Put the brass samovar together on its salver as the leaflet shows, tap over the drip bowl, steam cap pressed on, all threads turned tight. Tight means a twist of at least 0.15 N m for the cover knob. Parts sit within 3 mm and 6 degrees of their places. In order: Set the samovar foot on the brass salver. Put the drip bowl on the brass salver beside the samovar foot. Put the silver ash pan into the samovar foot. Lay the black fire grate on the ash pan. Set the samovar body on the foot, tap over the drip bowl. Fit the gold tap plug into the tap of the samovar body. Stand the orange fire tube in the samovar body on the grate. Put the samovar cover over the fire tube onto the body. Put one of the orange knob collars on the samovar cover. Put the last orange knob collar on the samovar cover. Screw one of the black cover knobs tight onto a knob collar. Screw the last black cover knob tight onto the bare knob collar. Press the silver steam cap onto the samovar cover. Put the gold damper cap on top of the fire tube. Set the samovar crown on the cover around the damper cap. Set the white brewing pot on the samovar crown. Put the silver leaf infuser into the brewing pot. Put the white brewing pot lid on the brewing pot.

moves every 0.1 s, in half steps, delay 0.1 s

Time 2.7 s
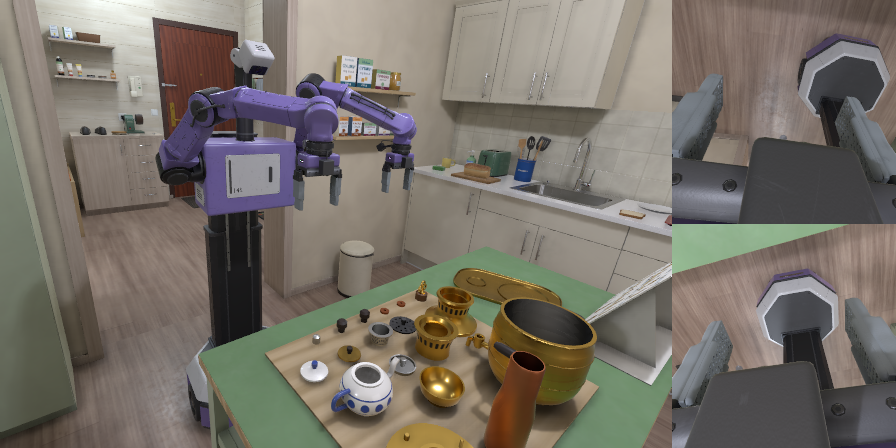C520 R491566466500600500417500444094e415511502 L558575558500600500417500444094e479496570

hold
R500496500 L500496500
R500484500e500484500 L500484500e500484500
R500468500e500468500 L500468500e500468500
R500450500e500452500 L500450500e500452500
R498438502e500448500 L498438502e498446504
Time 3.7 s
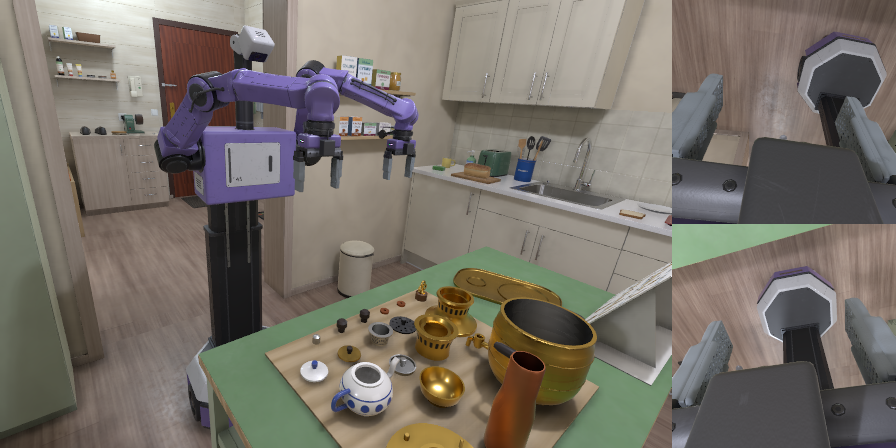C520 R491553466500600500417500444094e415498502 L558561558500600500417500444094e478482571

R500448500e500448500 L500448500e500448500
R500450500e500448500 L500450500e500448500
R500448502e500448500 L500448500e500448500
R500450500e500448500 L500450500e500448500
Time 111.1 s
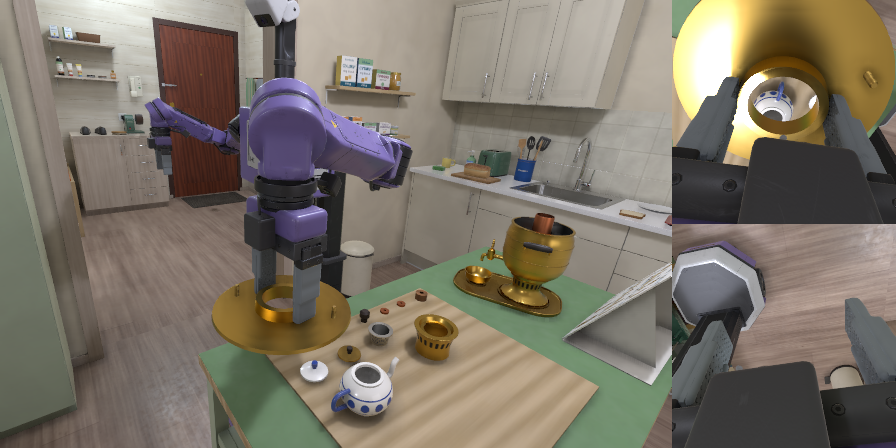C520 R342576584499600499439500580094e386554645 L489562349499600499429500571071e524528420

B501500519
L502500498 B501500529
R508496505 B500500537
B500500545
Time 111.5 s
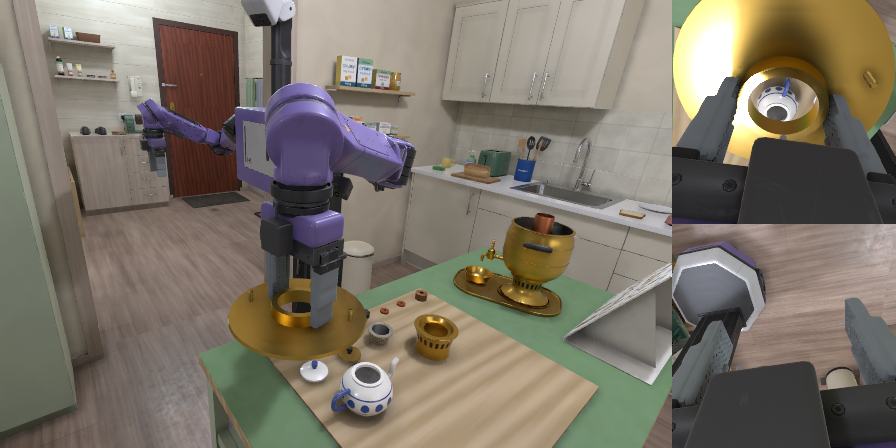C520 R338577574500600500435500576094e379554638 L498564348500600500425500566071e533528424

L504496502 B500500552
B500500559
R496502496 L498500498 B500500565
B500500570
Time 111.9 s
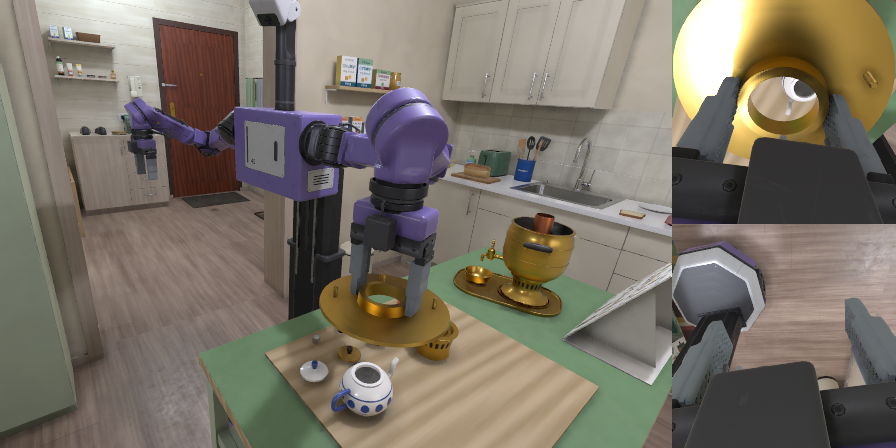C520 R335577554500600500424500565094e365554622 L528563355500600500416500554071e552528436

B500500575
L504496504500498500500 B500500580
B500500584
B500500586
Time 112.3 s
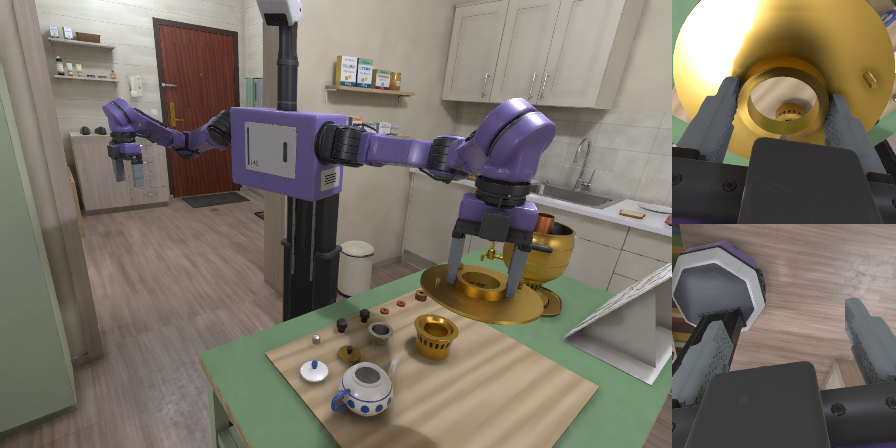C520 R337577525500600500412500547094e350553597 L568563373500600500406500534071e574528458

R500502500 B500500587
B500500588
B500500589
B500500588
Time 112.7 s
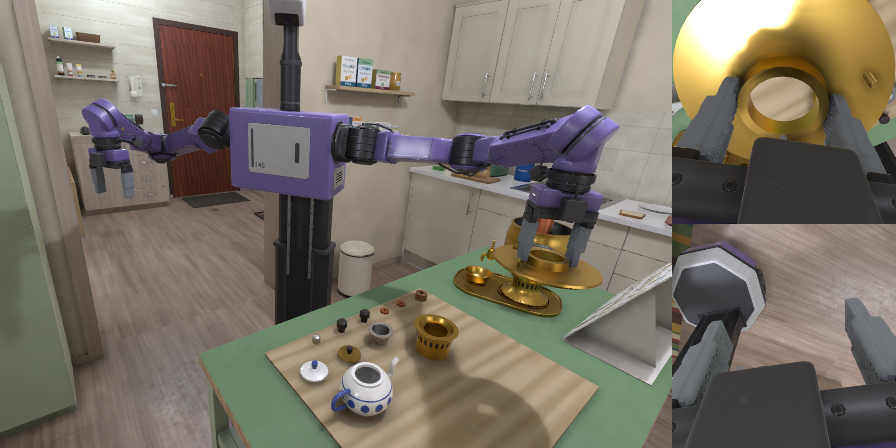C520 R346577492500600500403500524094e341553566 L607564403500600500400500510071e592528486

L500496502 B500500586
B500500583
B500500579
B500500575
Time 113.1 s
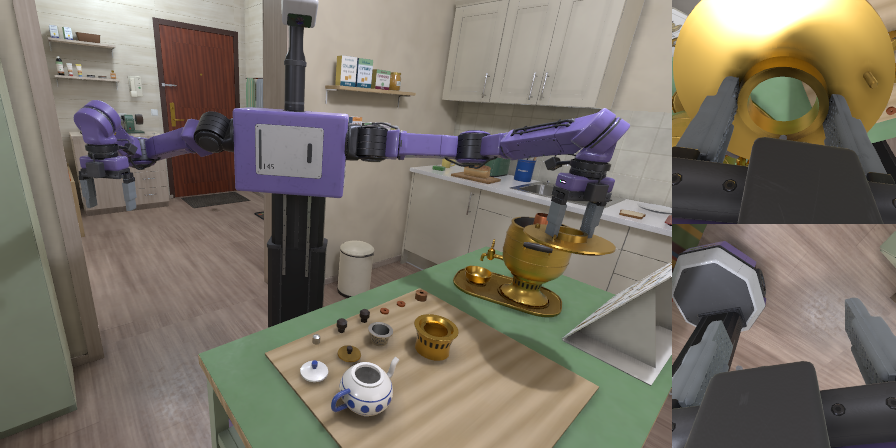C520 R362577464500600500400500500094e339553535 L638563440500600500401500485071e603528517

B500500570
L496498500 B500500565
B500500558
B500500551
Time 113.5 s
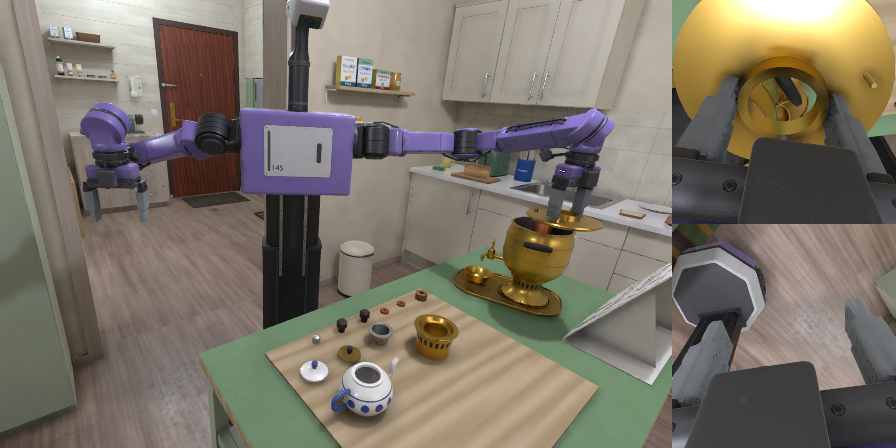C520 R380577445500600500402500480094e343553511 L655564475500600500406500466071e605528543

R496500502 L498496498 B500500543
B500500536
B500500528
L498496498 B500500519
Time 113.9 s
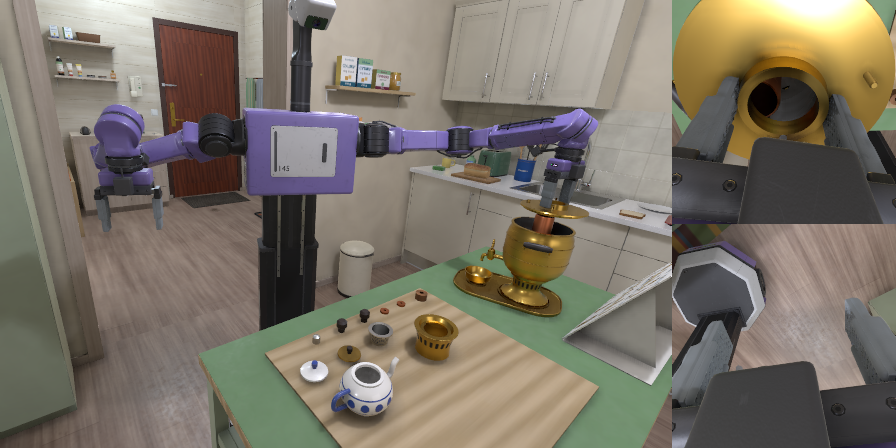C520 R392577435500600500405500469094e348554498 L662564498500600500411500455071e605528557

B500500510
R496500500 L496496496500502500500
hold
hold
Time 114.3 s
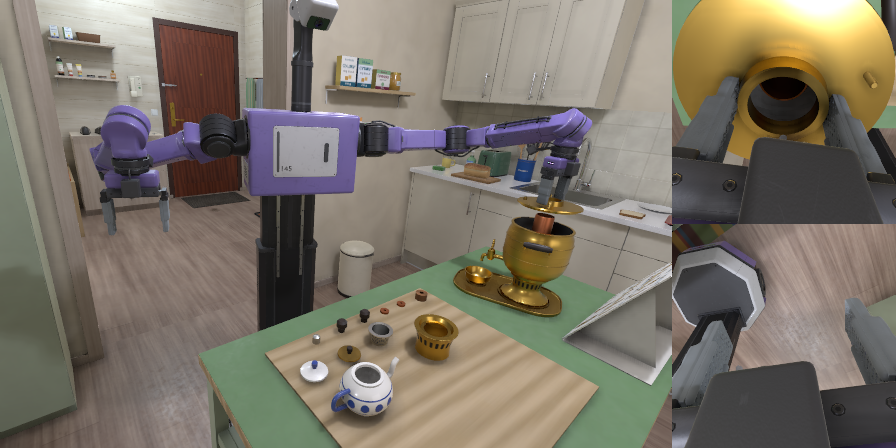C520 R395577433500600500406500466094e349554496 L663564503500600500412500453071e605528560

hold
hold
L500508504
L500516506
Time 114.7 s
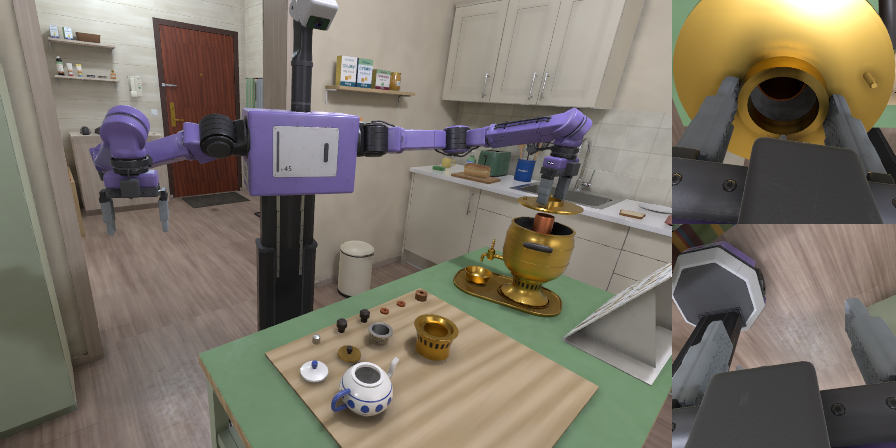C520 R395577433500600500406500466094e349554496 L663564502500600500411500454071e605528560

L500520506500498500500
L498514504
L498508504
L498502502
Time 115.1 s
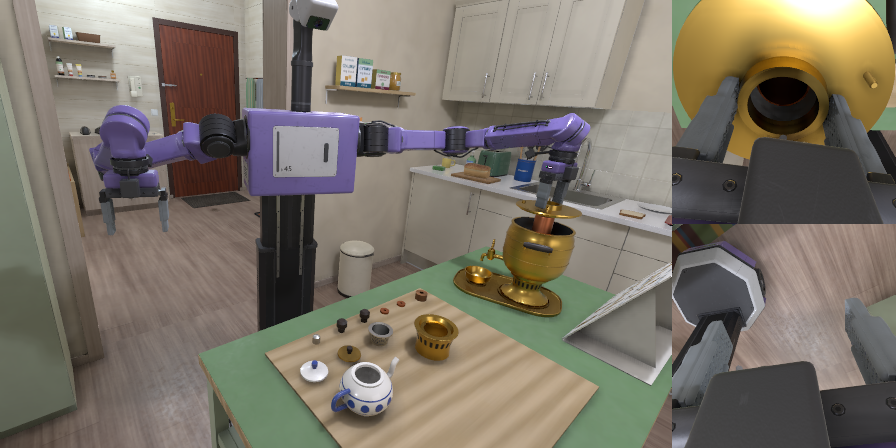C520 R395577433500600500406500466094e349554496 L663567503500600500412500453071e605528561

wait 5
L498496502
hold
hold
hold
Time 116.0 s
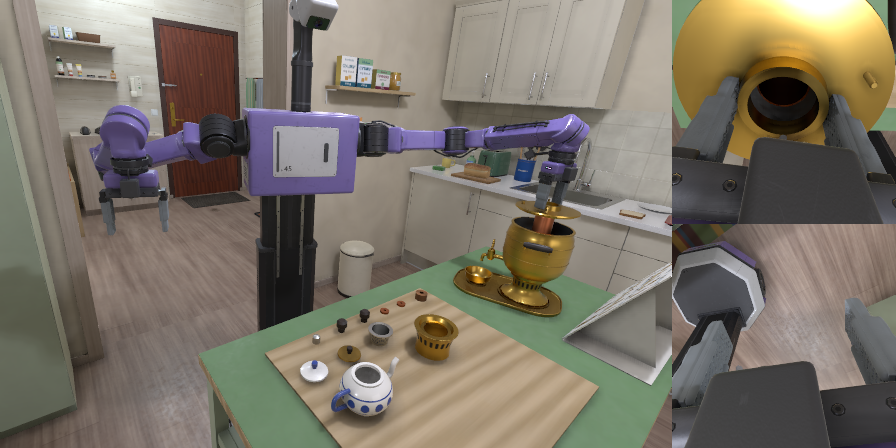C520 R395577433500600500406500466094e349554496 L663567503500600500412500453071e604528561

L498510500
L500524500
L500542500
L500548500502500500500
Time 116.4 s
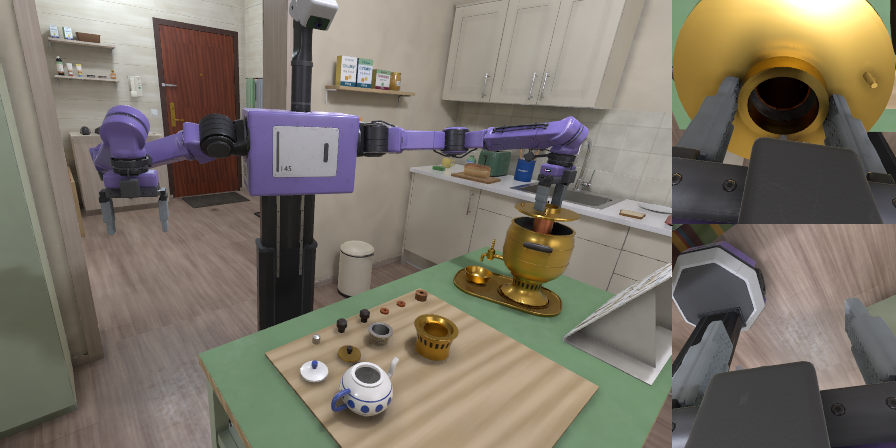C520 R395577433500600500406500466094e349554496 L663572503500600500412500453071e604529562

L498548500
L498542500
L498530500
L498518500
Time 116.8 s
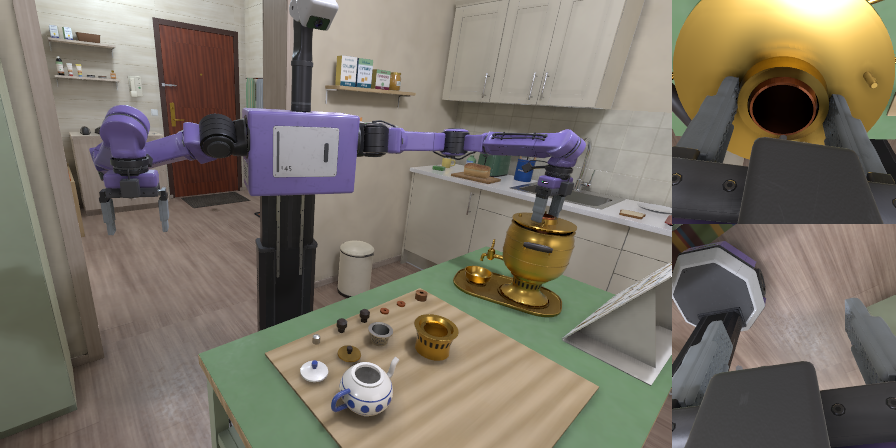C520 R395577433500600500406500466094e349554496 L663579503500600501412500453071e604530562

hold
hold
hold
L500500500500500498519
hold
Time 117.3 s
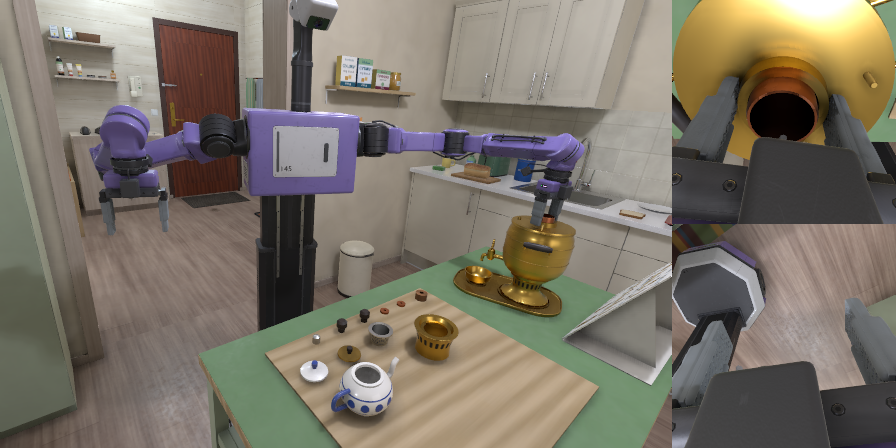C520 R395577433500600500406500466094e349554496 L663580503500600501412500453071e604530562

hold
hold
L500498500
L500484500
L498464500
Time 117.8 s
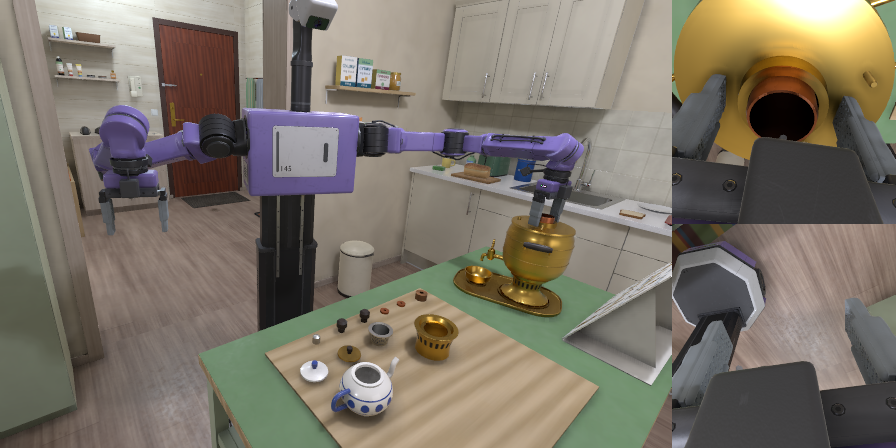C520 R395577433500600500406500466094e349554496 L663580503500600501412501453090e604530563

L496432500
L488410499
L467408492500498500500
L441428486500494500500
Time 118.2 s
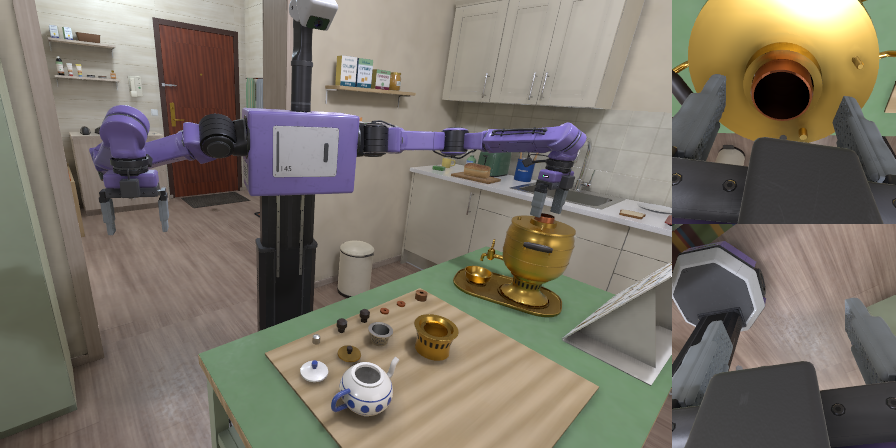C520 R395577433500600500406500466094e349554496 L662569503501600501412501453090e604528562

L415470480500490502500
L395508476500488502460
L386538474500486502460
L380552473500484502460
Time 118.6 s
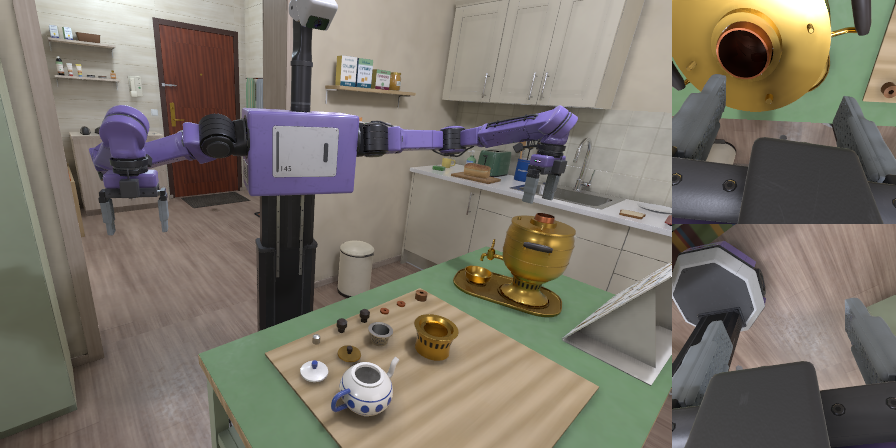C520 R395577433500600500406500466094e349554496 L648564500501600500414501448072e603530569

L380558471500484502485
L380562471500484502500
L384570474500484502500
L387578476500482502500
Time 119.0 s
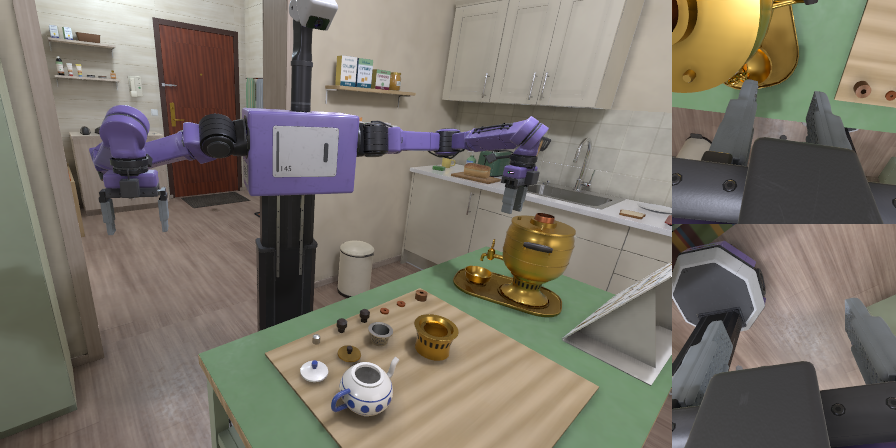C520 R395577433500600500406500466094e349554496 L628573495501600500420501441042e601532574

L391584476500482504500
L394586474500484504500
L394586474500484502500
L393586476500484502500
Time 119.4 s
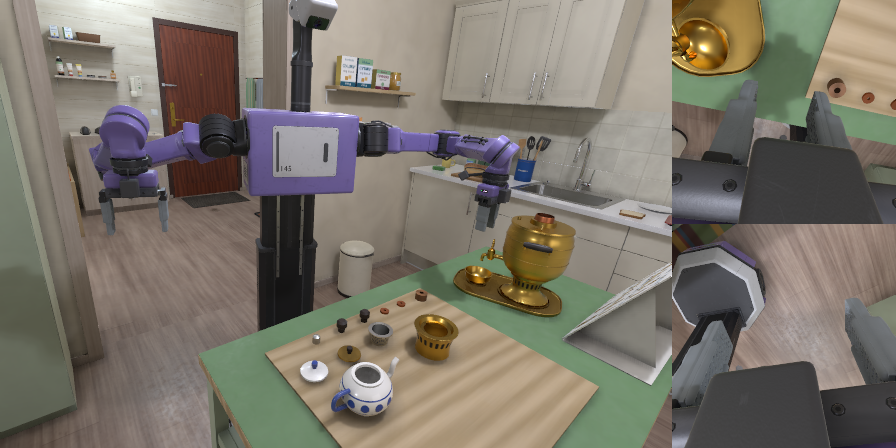C520 R395577433500600500406500466094e349554496 L609587491500600501426501433042e601533573

L393586476498484502500
L395584476498484502500
L395584476498484502500
L395584476500484500500
